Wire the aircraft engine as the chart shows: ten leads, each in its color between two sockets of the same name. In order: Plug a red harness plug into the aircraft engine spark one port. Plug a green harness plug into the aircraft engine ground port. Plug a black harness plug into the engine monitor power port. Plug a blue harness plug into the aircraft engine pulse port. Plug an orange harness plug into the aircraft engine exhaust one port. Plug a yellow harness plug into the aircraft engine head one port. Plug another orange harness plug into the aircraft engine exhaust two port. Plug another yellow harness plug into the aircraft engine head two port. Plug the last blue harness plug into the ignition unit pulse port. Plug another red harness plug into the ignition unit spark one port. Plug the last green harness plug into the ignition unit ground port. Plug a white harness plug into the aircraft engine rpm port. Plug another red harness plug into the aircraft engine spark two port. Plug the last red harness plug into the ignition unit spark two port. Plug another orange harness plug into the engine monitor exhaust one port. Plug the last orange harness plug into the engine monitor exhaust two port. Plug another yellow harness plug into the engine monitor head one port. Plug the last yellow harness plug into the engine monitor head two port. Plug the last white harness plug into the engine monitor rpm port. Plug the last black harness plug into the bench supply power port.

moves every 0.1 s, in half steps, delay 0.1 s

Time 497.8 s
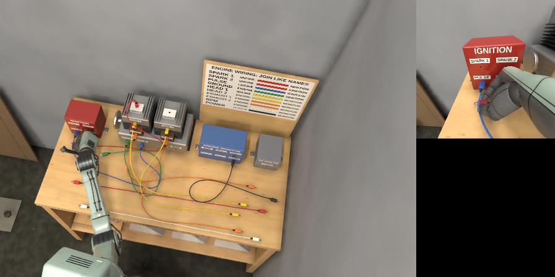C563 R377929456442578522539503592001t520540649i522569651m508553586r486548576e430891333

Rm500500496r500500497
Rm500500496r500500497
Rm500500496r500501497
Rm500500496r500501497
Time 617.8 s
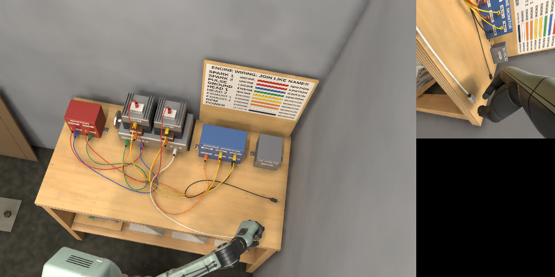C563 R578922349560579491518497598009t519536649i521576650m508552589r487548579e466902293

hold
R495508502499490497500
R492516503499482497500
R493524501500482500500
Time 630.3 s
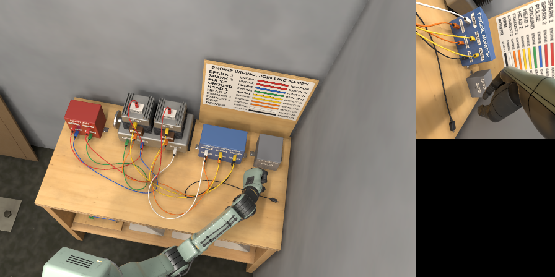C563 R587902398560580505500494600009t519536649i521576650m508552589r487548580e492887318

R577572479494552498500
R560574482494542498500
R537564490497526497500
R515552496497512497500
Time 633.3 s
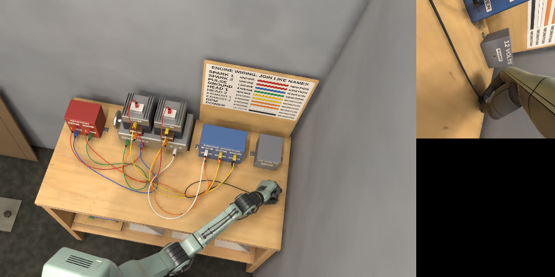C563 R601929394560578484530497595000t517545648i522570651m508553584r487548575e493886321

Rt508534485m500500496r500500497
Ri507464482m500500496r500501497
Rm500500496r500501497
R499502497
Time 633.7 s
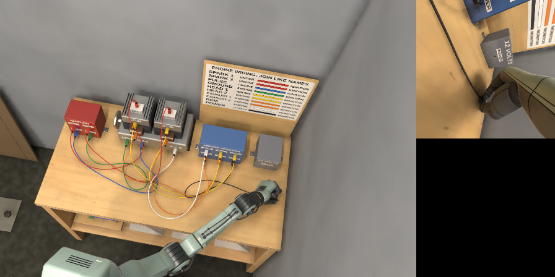C563 R601929394560578484530497595000t517544648i521570651m508553579r487549571e493886321

R499484497497496501500m500501497r500501497
R498464499493488497500
R497450501486476492500t508531486i507467484m500501498r500501498
R496448505481464489500t507525490i505473488r500501498
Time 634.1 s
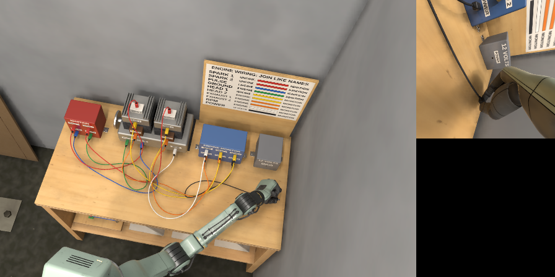C563 R600923394564576485520502598000t517544648i521570651m508554576r487551568e493886320

R494446508476456485500t506518494i503480493m500501498
R493446512472452484500t506521492i504477491m500500499r500501499
R490448518471450485500t506525490i505473489
R489450521471450485500t506528488i506470486
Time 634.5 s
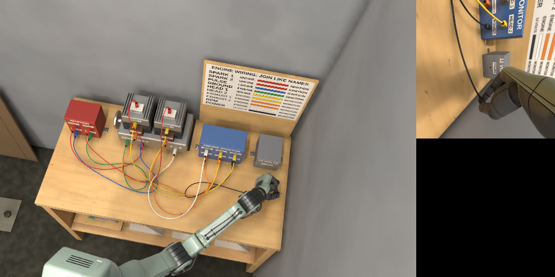C563 R599910397576565497486521597000t519544648i521570651m508554575r487552567e496884321

R488456523471450485500t506532486i506467484m500500501
R486462522473450486500t506535484i507464482r500500501
R486470522474450484500t507535484
R487480520472450484500
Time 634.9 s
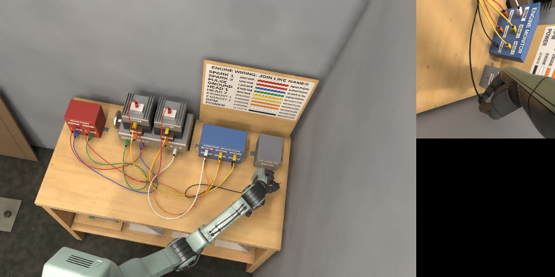C563 R596902402581556515456544578000t519544648i522570651m508554576r487552567e500880324

R487494520471450485500
R486508518471450485500
R484526517472450484500
R480546515474452484500
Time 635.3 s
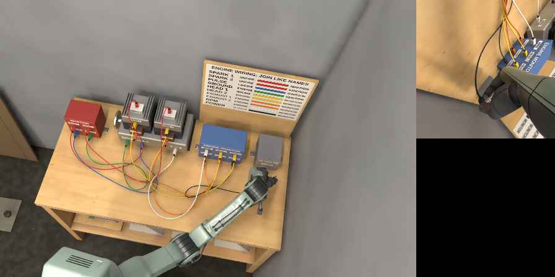C563 R593903407579551535438565545000t519544648i522570651m508554576r487552568e502876328

R480568515473454486500
R481582518475456487500
R488570528482468490500
R498546534491484496500
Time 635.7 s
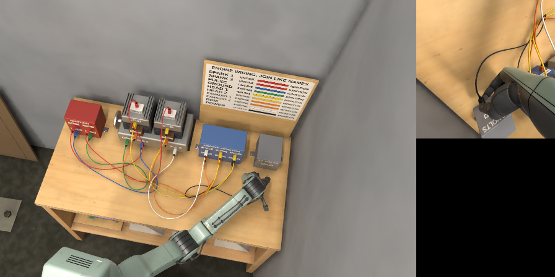C563 R589919413570551549436576512000t519544648i522570651m508554576r487552568e501875330

R503520534496494498500
R501504527
R502498520
R503498519t508532486i506467484
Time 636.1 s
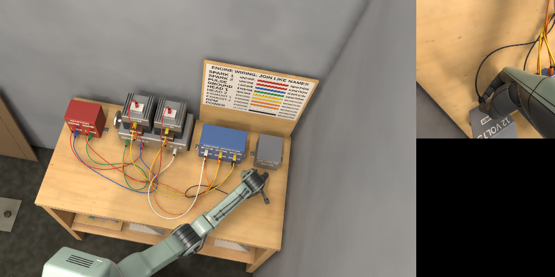C563 R589922419569551550436577509000t519544648i522570651m508554576r487552568e503871335

R502500512t507525490i504473488m500500499r500500499
Rt506518494i503481493m500500498r500501498
Rt505516495i502482494m500500499r500500499
Ri501482493
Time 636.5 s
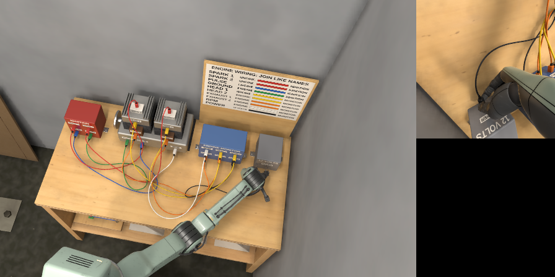C563 R590922421569552550436577509000t521543649i522570651m508554574r487552566e504869336

Rm500500501r500500501
hold
R501498503498496499500
R502496505497492501500
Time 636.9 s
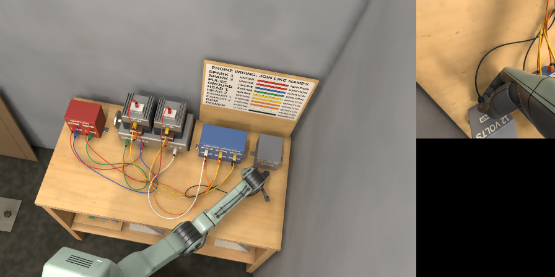C563 R590922421569552551436577508001t522542649i522569650m508554575r487552567e504869336

R502496510497492501500t502518494
R503498512497492501500
R503500514
R503498514500498500500
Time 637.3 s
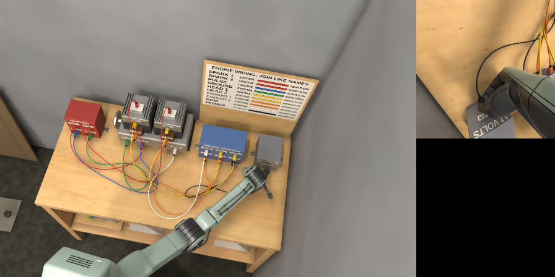C563 R590921424566553554436576504000t522542649i522570650m508554575r487552567e507865339

R501500513
R502498512
R501498507
Rt502521492i503479492
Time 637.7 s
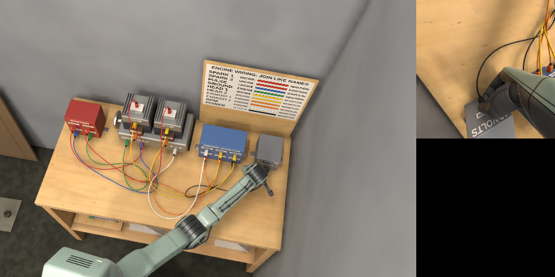C563 R590921425565553554435576503000t522542649i522570650m508554575r487552567e508862340

Rt502525490i504476490
Rt503528489i505472488
R503498503t503533486i506467485
R504500506504496500500t504535484i506464482
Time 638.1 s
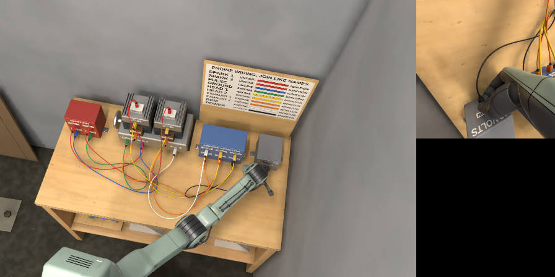C563 R591921425565553554435576503000t521543649i522570650m508554575r487552567e508862340

R507502509507494499500
R505500513505496498500t504535484
R504498517
R504498521
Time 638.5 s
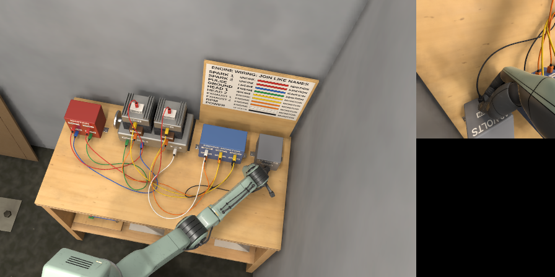C563 R591922427564551557436576504000t521544648i521570650m508554575r487552567e509861340

R505498519
R504498517
R504500515
R503500508
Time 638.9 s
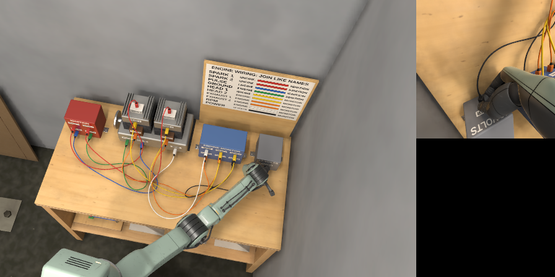C563 R591922427564551557436576504000t522544648i521570650m508554575r487552567e509860341

R502500501
R503500499
hold
hold
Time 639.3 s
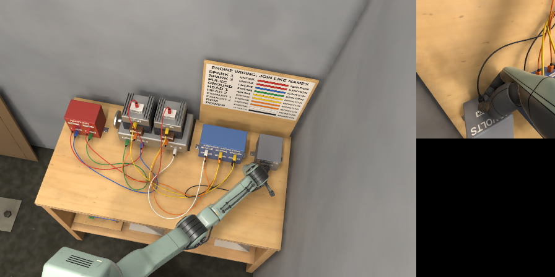C563 R591922427564551557436577504000t521544648i521570650m508554575r487552567e508862340

Rt501518494i503481493
Rt501500500i500499500
Rt500499500i500501500
hold
Rt500500499
Rt500499500i500500499
Rt500495500i500504499m500500501r500500501
Rt499490500i499508499m500500502r500498505
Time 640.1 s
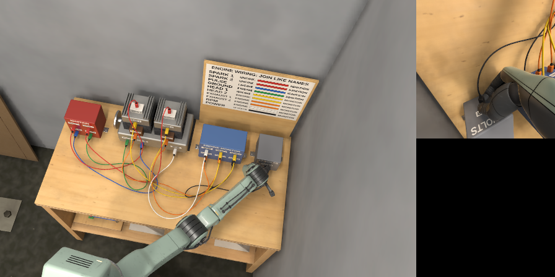C563 R591922427564551558436577504004t522541648i521573650m508554575r487552567e508862340

Rt497486500i498510499m500498508r500496508
Rt496483500i498510500m500498510r500497508
Rt496481500i499509501m500499505r500499506
Rt496480499i499509500m500500503r500500504
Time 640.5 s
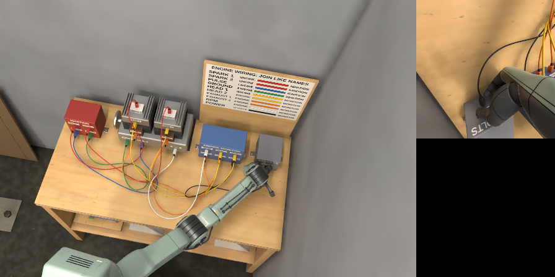C563 R591922427564551557436577504025t521525648i519586650m508552585r487548577e508862340

Rt496480499i500509500m500500503r500500503
Rt496484499
Rm500500504
Rt495495500
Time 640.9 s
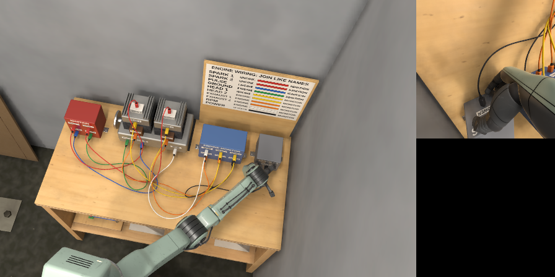C563 R591922427564551557436577504047t521508647i519595650m508552588r487548580e508862340

Rt495500500
Rt496501501
Rt496502501
Rt496503501
Rt496504500
Rt495504500
Rt495505500
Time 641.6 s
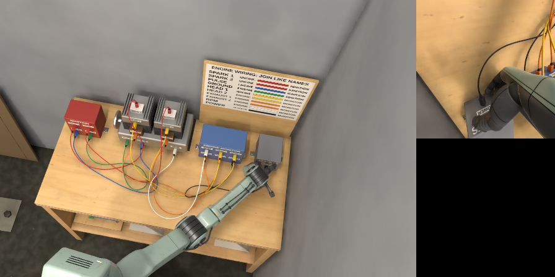C563 R592921426565550557436577505043t521511649i519595650m508552590r487548580e508862340

Rt495506500
Rt495507500
Rt494507500
R498502506t494507499
hold
R490498498t493505499
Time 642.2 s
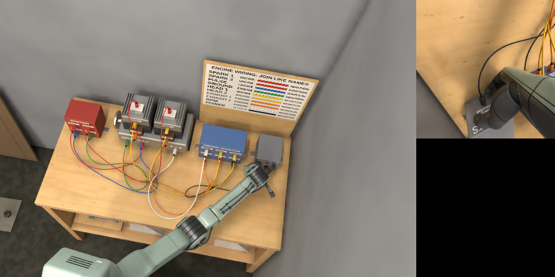C563 R592921426565550557436577505038t521517649i519595650m508552590r487548580e508862340

R477488482
R471478466500498500500
R469470456503500499500t502498501
R468464453504500500500t505497501
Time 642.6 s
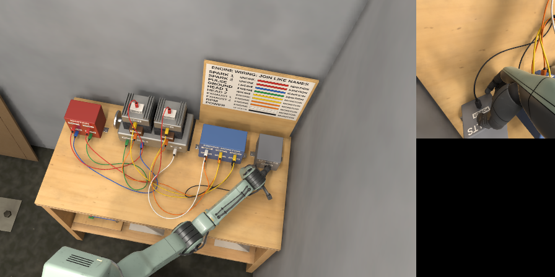C563 R586917420564550558436577505035t515520648i519595650m508552590r487548580e502873334

R471458452507500499500
R475446452512500498500
R476434450516500498500t501499500
R477426442519500495500
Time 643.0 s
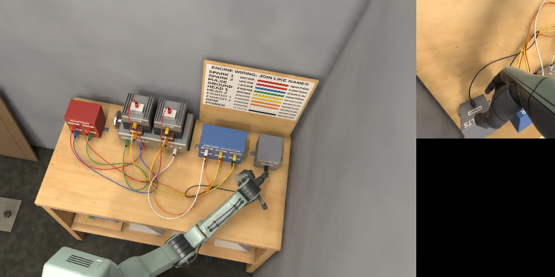C563 R580904410565544562437577512037t519517649i519595650m508552590r487548580e497882324

R476422431522500494500
R472422423524500495500
R472426414526500496500
R471430407526500496500
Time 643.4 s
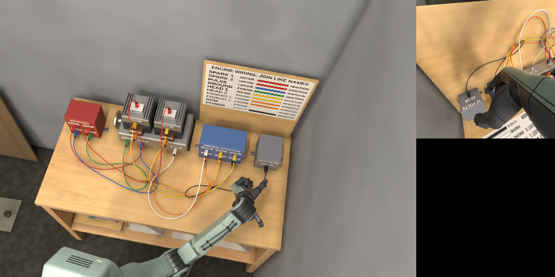C563 R574886393566530569440576526038t519517649i519595650m508552590r487548580e491890312

R469434400526500496500
R470442402523500497500
R474452410519498495500
R478462425517498496500
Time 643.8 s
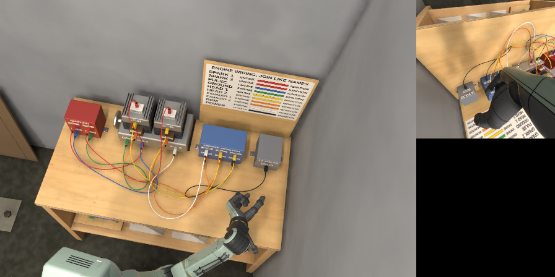C563 R567872372567515573442572538038t519517649i519595650m508552590r487548580e486896299

R484476447512500498500
R490486467507500499500
hold
hold
